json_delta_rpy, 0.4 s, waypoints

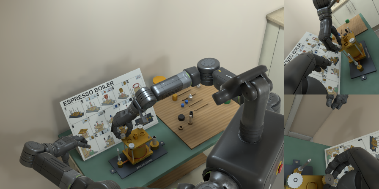R 541 -29 154, 2 2 -100, 78 62 3, 16, tips 14 31 124, 24 63 125, 6 62 125, -9 40 58, -21 39 53. L 597 194 208, -4 -28 -96, 10 95 -28, 96, tips 15 12 123, 21 -106 124, 4 -106 125, -13 -107 122, -28 -104 102. Base. Camera -147 727 1281, 45 -60 -66, -83 -56 -6

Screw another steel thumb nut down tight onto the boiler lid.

{"right": {"position": {"x": 0.5, "y": 1.3, "z": -0.3}, "rotation": {"roll": 0.1, "pitch": 0.1, "yaw": -46.9}, "grip": 0.01, "thumb": {"thumb_x": 2.4, "thumb_y": 13.5, "thumb_z": -4.2}, "index": {"index_x": -1.6, "index_y": -7.5, "index_z": -2.6}, "middle": {"middle_x": 0.1, "middle_y": -6.3, "middle_z": -2.5}, "ring": {"ring_x": -1.0, "ring_y": 1.1, "ring_z": -1.1}, "little": {"little_x": 0.0, "little_y": 1.1, "little_z": -1.2}}, "left": {"position": {"x": -0.1, "y": 0.2, "z": -0.1}}}
